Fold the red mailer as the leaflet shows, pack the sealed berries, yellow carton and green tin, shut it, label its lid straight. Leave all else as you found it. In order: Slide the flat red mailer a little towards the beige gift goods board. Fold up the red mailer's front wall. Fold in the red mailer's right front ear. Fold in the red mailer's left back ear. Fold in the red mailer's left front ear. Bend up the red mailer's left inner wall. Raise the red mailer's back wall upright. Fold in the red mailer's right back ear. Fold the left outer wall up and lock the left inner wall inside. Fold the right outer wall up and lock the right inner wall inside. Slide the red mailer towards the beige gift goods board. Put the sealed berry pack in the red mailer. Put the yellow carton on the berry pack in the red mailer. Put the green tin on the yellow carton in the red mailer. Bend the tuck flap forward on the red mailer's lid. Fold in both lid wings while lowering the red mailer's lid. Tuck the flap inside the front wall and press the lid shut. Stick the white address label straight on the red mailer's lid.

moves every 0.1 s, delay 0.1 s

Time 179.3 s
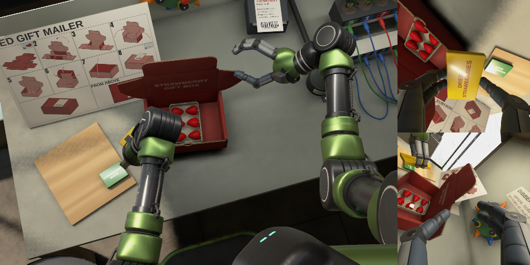C572 R523778388406524522495422562049t500466645i512533646m488532647e570738301 L459808343490595531430516430055t500536645i512464646m488464646e463742253

L527499515494523502500
L527499515494523502500
L527499516494523503500
L526499516494523503500
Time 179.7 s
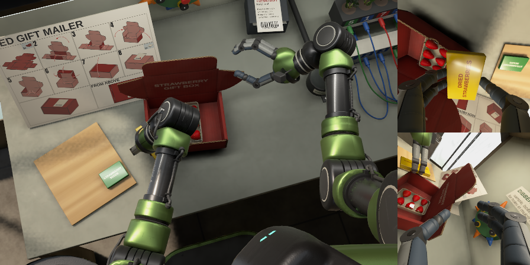C572 R523778388406524522495422562049t500466645i512533646m488532647e570738301 L468808348495597526414509450055t500536645i512464646m488464646e465742259

L526499517494524503500
L526499518494524502500
L526499520494523502500
L527502522495520502500
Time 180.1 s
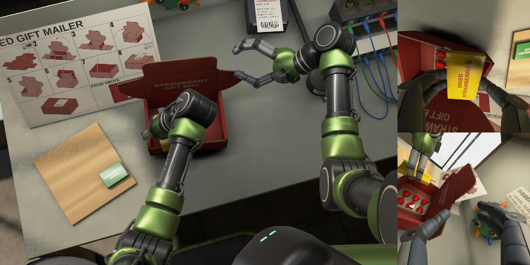C572 R523778388406524522495422562049t500466645i512533646m488532647e570739301 L477808354498598520403503474055t500536645i512464646m488464646e469740266

L528506525497515501500
L524513524498509501500
L517520520
L509527514
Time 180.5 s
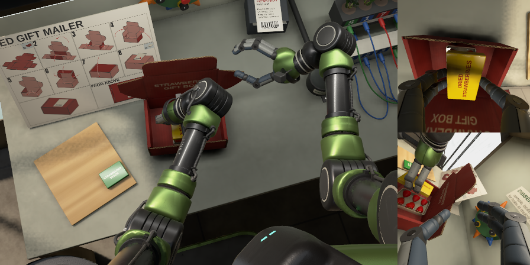C572 R523778388406524522495422562049t500466645i512533646m488532647e570739300 L487812363498599515400500490055t500536645i512464646m488464646e475736278

L503532509
L500531506
L499527504
L499520502
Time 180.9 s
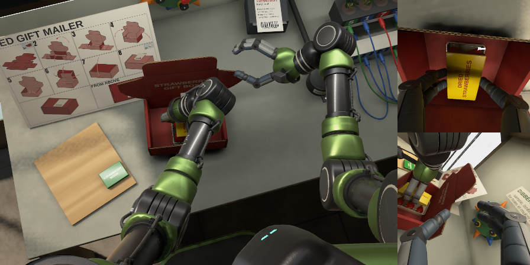C572 R523778388406524522495422562049t500466645i512533646m488532647e570739300 L488821365498599515400500490055t500536645i512464646m488464646e477733283

L499513500
L499508500t500496500i500504500m500504500
Lt500499500i500501500m500501500
Lt500501500i500498500m500498500
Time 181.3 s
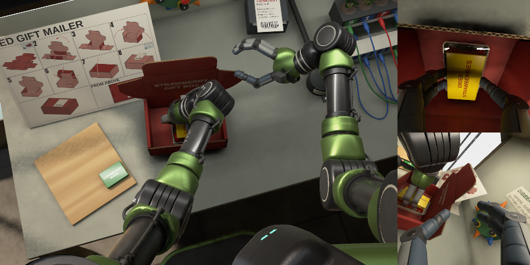C572 R523778388405524522495422562049t500466645i512533646m488532647e570739300 L488826366499599515400500490056t500536645i512464646m488464647e479731288

Lt500503500i500497500m500497500
Lt500504500i500496500m500496500
Lt500508500i500493500m500493500
Li500495500
L500499498t500504500m500496500
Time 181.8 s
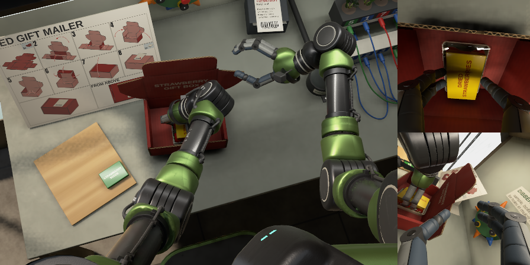C572 R523778388405524522495422562049t500466645i512533646m488532647e570739300 L488826366499599515400500490065t500541645i512459646m488459647e479730288

hold
Li500499500
hold
hold
L499499499
hold
L498499499
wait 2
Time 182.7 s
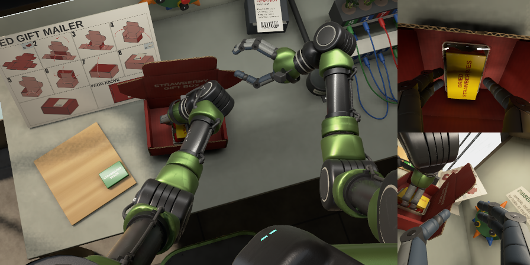C572 R523778388405524522495422562049t500466645i512533646m488532647e570739300 L487826366499599515400500490073t500545645i512456646m488456647e479730288

L499499499
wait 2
L500491499
L499480498
L498462493
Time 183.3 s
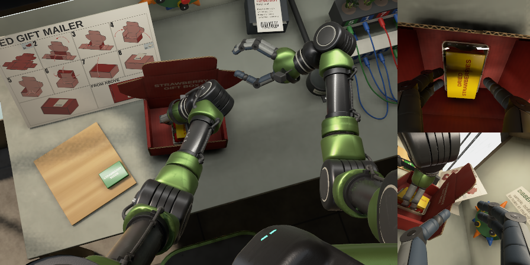C572 R523778388405524522495422562049t500466645i512533646m488532647e570739300 L487825366499599515400500490073t500545645i512456646m488456647e479730288

L496451485500502500500m500501500
L487458479500508499500
L477475474499514499500t500499500i500501500
L468491472499520499500
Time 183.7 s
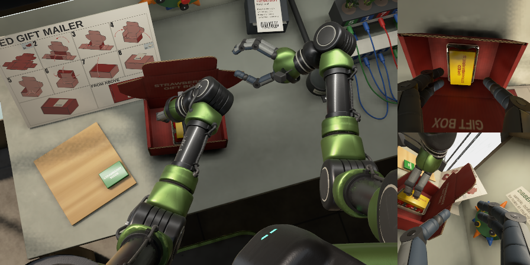C572 R523778388405524522495422562049t500466645i512533646m488532647e570739300 L485812362500599516400501495072t500545645i512456646m488456647e475736278

L464499472499522499500
L463501472499524499500t500496500i500503500m500503500
L463502472499524499500t500499500i500501500m500501500
L463503472499524499500t500496500i500504500m500503500
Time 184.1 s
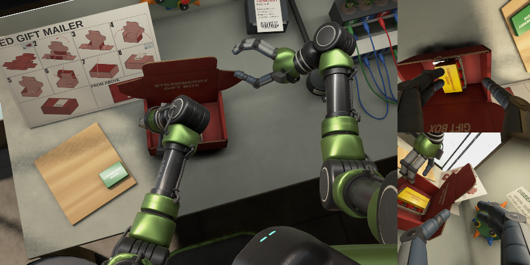C572 R523778388405524522495422562049t500466645i512533646m488532647e570738301 L474811354505599513402502519069t500543645i512457646m488457647e467741262

L462505472499524500500t500499500i500501500m500501500
L461507472499524501500t500501500
L461510473499524501500t500501500m500501500
L460512474499524501500
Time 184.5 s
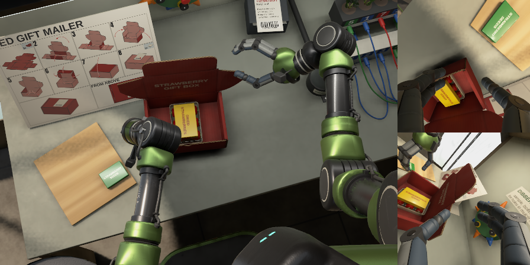C572 R523778387405524522495422562049t500466645i512533646m488532647e570738301 L462813345508599510411503545066t500542645i512459646m488458647e463743249

L459513474500524502500t500499500i500501500
L458514475500524502500m500501500
L458515475500524503500
L458516476500524502500t500496500i500503500m500503500
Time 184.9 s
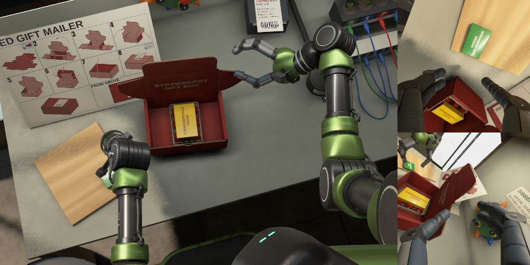C572 R523778388405524522495422562049t500466645i512533646m488532647e570738301 L447818336509599506429502570065t500542645i512460646m488459647e463743237

L460516477500523503500t500499500i500501500m500501500
L471511483501516502500
L484506490501509502500
L494501496
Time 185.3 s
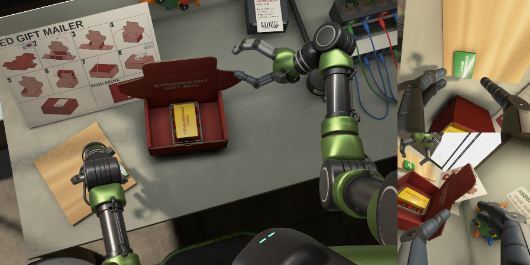C572 R523778387406524522495422562049t500466645i512533646m488532647e570738301 L437822331508600505444501583063t500540645i512461646m488461647e465742234

hold
hold
hold
L498512497t500501500i500499500m500499500
L497523496
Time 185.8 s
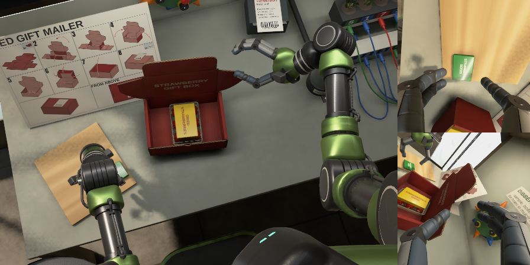C572 R523778388406524522495422562049t500466645i512533646m488532647e570738301 L436822330508600505445500583063t500540645i512461646m488461647e465742234

L496529495
L498526497
L499521498
L500516499
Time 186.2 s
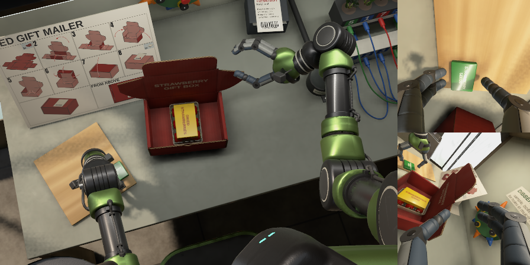C572 R523778388406524522495422562049t500466645i512533646m488532647e570738301 L435831329508600505445500584064t500541645i512460646m488460647e465743236

L500510499
hold
hold
Lt500496500i500504500m500504500
